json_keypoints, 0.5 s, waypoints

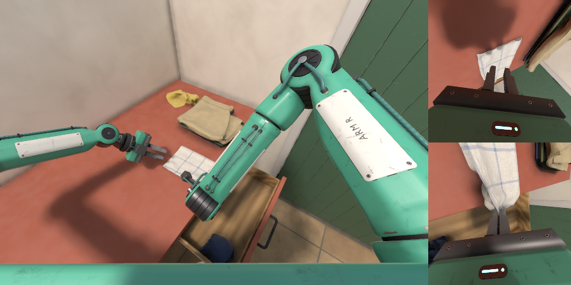R 434 -13 860, 60 -20 -78, 65 -44 61, 2. L 567 215 888, 16 -72 -68, 66 -43 62, 18. Base. Head 0 48. Camera 134 2 1444, 67 0 -75, 0 -100 0
{"right": {"points": [362.5, 10.4, 952.8, 427.2, -8.4, 852.9, 441.4, -18.0, 866.3]}, "left": {"points": [547.6, 301.1, 969.1, 579.6, 206.9, 899.3, 554.8, 223.3, 876.0]}, "base": [0.0, 0.0, 0.000], "head": [-0.001, 0.839]}

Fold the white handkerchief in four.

{"right": {"points": [358.0, 13.8, 945.0, 419.3, -3.0, 842.0, 440.0, -17.0, 861.5]}, "left": {"points": [517.5, 305.7, 995.4, 545.8, 209.8, 926.4, 521.8, 227.1, 902.9]}, "head": [-0.003, 0.839]}
